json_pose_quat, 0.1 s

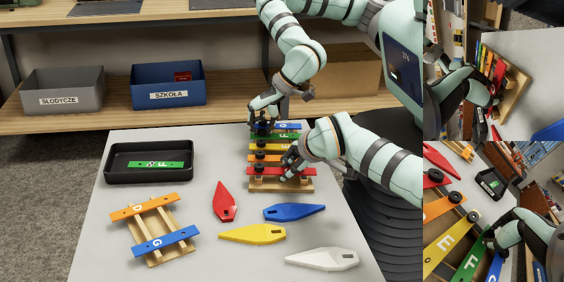R 481 22 847, 0 0 -100, 99 -13 0, 11, tips 13 22 105, 13 54 105, 5 38 53. L 463 177 824, 53 -9 -85, 16 99 0, 2, tips 14 -28 104, 14 -49 105, 6 -38 53. Camera 669 954 1395, -6 -85 -52, -100 9 -4
{"right": {"position": [0.481, 0.022, 0.847], "rotation": [0.001, -0.752, -0.659, 0.000], "gripper": 0.011, "thumb": [0.013, 0.022, 0.105], "index": [0.013, 0.054, 0.105], "middle": [0.005, 0.038, 0.053]}, "left": {"position": [0.463, 0.177, 0.824], "rotation": [0.277, 0.079, 0.957, -0.022], "gripper": 0.002, "thumb": [0.014, -0.028, 0.104], "index": [0.014, -0.049, 0.105], "middle": [0.006, -0.038, 0.053]}}

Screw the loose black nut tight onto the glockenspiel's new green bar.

{"right": {"position": [0.481, 0.021, 0.847], "rotation": [0.001, -0.752, -0.660, 0.001], "gripper": 0.013, "thumb": [0.013, 0.021, 0.105], "index": [0.013, 0.056, 0.105]}, "left": {"position": [0.463, 0.176, 0.826], "rotation": [0.277, 0.080, 0.957, -0.022], "gripper": 0.000, "thumb": [0.012, -0.035, 0.102], "index": [0.015, -0.043, 0.103]}}
